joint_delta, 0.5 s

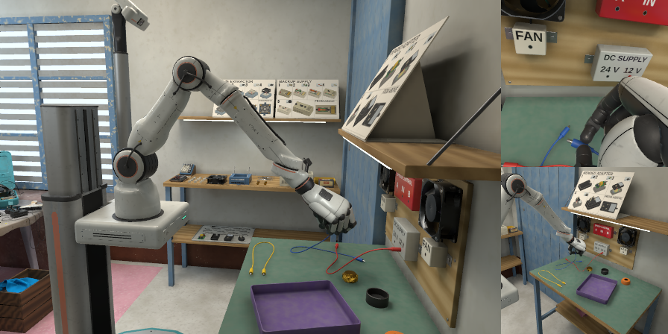R joints 1 29 109 -91 -3 127, 738 50 887, 16 37 -92, 90 -43 -2, 0, tips 24 53 155, 26 78 158, 9 64 89, -15 61 79, -31 60 72. Torso joints 517. Base. Camera 610 -1060 1297, -14 97 -18, 99 15 1

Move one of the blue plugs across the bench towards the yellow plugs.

R579518466418218425500t505523487i505478485m500500500r500500500l501500500 B500500500
